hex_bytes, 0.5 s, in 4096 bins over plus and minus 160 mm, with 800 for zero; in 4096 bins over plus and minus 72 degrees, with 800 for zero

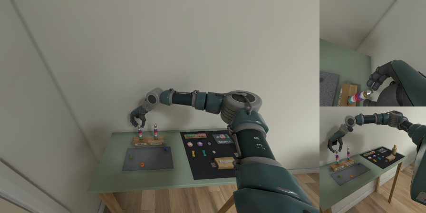R -120 419 470, 1 100 0, -94 1 34, 24, tips 15 27 125, 24 66 125, 7 66 125, -10 41 66, -21 39 60. Base. Camera 573, 0 53 85, 100 0 0

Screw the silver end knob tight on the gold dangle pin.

7FC7F48047F4806594BF6800800800800800800800800800800800800800800800800800800
